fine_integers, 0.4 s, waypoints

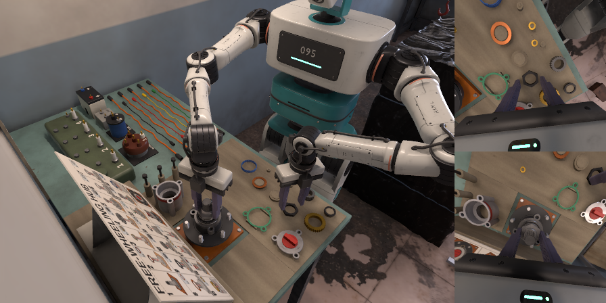R 574 -7 918, 0 0 -100, -21 98 0, 47. L 346 137 846, 0 0 -100, -85 53 0, 54. Base. Camera 919 358 1602, -56 -47 -68, -65 76 1
57402,-702,91756,-3268,31223,-31,4721,34645,13749,84637,15160,-27481,14,5392,0,0,0

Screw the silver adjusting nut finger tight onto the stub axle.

57210,-786,91795,10221,29687,-41,3924,34573,13712,84649,15161,-27488,17,5392,-32,-6,2
